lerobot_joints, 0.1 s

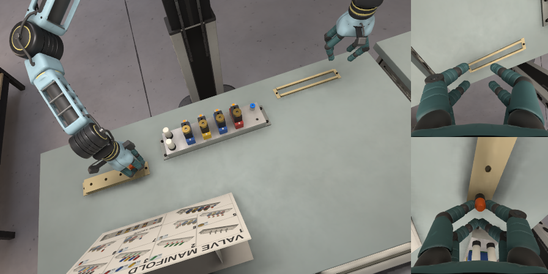R joints 46 55 -62 78 -103 75 2, 487 -344 53, -3 14 -99, -97 -25 -1, 12, tips 19 -13 131, 19 15 131, -19 4 128, -19 -7 129. L joints 95 79 -110 112 -95 76 -83, 414 359 171, 0 0 -100, -45 -89 0, 35, tips 18 26 131, 19 -26 131, -19 -26 131, -19 26 131. Torso joints 842. Base. Camera 834 -110 763, -45 1 -89, 29 95 -14
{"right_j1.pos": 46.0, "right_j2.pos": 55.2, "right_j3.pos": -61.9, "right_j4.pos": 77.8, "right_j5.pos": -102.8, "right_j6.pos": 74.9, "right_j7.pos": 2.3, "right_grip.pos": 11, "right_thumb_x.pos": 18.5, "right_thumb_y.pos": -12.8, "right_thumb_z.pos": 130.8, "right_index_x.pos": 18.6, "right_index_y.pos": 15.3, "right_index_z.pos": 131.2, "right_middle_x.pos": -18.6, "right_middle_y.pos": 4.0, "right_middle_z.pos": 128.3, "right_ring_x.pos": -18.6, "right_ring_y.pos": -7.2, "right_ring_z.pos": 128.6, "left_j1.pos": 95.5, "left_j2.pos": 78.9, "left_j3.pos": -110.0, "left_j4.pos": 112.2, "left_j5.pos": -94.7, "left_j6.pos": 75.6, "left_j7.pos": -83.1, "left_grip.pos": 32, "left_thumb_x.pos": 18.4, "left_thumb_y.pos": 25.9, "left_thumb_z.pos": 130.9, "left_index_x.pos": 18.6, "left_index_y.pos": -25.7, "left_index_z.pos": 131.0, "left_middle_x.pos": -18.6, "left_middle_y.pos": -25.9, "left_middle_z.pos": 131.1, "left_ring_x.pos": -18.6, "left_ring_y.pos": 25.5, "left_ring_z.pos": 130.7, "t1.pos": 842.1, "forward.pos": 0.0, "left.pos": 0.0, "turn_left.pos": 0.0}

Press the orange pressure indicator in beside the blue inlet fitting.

{"right_j1.pos": 47.0, "right_j2.pos": 56.6, "right_j3.pos": -61.3, "right_j4.pos": 80.2, "right_j5.pos": -102.2, "right_j6.pos": 76.8, "right_j7.pos": 3.4, "right_grip.pos": 0, "right_thumb_x.pos": 18.6, "right_thumb_y.pos": 0.0, "right_thumb_z.pos": 125.8, "right_index_x.pos": 18.6, "right_index_y.pos": -5.3, "right_index_z.pos": 122.0, "right_middle_x.pos": -18.6, "right_middle_y.pos": -6.6, "right_middle_z.pos": 122.6, "right_ring_x.pos": -18.6, "right_ring_y.pos": 4.4, "right_ring_z.pos": 123.0, "left_j1.pos": 95.5, "left_j2.pos": 78.9, "left_j3.pos": -110.0, "left_j4.pos": 112.2, "left_j5.pos": -94.7, "left_j6.pos": 75.6, "left_j7.pos": -83.1, "left_grip.pos": 32, "left_thumb_x.pos": 18.2, "left_thumb_y.pos": 25.6, "left_thumb_z.pos": 131.1, "left_index_x.pos": 18.6, "left_index_y.pos": -26.4, "left_index_z.pos": 130.6, "left_middle_x.pos": -18.6, "left_middle_y.pos": -26.1, "left_middle_z.pos": 131.1, "left_ring_x.pos": -18.6, "left_ring_y.pos": 25.4, "left_ring_z.pos": 130.6, "t1.pos": 842.2, "forward.pos": -0.1, "left.pos": -0.1, "turn_left.pos": 0.0}
